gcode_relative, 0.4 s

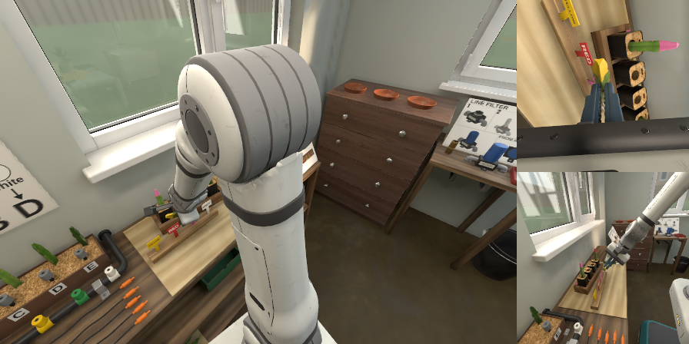R 508 41 189, 57 8 -82, 82 -3 57, 4. Camera -8 100 730, 63 -45 -64, -59 -81 0

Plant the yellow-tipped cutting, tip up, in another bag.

G91 G1 X50.1 Y-15.1 Z42.0 A22.1 B4.0 C-4.4 S0.0
